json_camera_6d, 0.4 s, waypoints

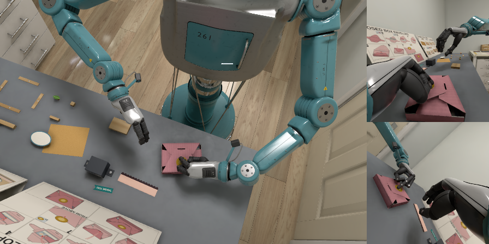R -134 47 853, 15 80 58, 47 46 -75, 21, tips 15 29 124, 23 65 126, 6 64 125. L -4 126 903, -59 -20 78, 80 -22 55, 0, tips 21 -44 80, 17 -48 124, 6 -43 75. Base. Camera 1733, 5 -40 -92
{"right": {"position": [-0.134, 0.047, 0.853], "rotation": [0.868, -0.391, 0.307, 0.473, 0.461, -0.751], "gripper": 0.021, "thumb": [0.015, 0.029, 0.124], "index": [0.023, 0.065, 0.126], "middle": [0.006, 0.064, 0.125]}, "left": {"position": [-0.004, 0.126, 0.903], "rotation": [-0.067, -0.955, -0.289, 0.804, -0.223, 0.551], "gripper": 0.000, "thumb": [0.021, -0.044, 0.080], "index": [0.017, -0.048, 0.124], "middle": [0.006, -0.043, 0.075]}, "base": [0.000, 0.000, 0.000]}

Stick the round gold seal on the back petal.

{"right": {"position": [-0.135, 0.048, 0.853], "rotation": [0.871, -0.383, 0.307, 0.469, 0.461, -0.753], "gripper": 0.021, "thumb": [0.015, 0.028, 0.125], "index": [0.023, 0.065, 0.126], "middle": [0.006, 0.064, 0.125]}, "left": {"position": [-0.011, 0.129, 0.896], "rotation": [-0.068, -0.955, -0.290, 0.805, -0.224, 0.549], "gripper": 0.000, "thumb": [0.022, -0.044, 0.080], "index": [0.017, -0.048, 0.125], "middle": [0.006, -0.044, 0.075]}, "base": [0.000, 0.000, 0.000]}
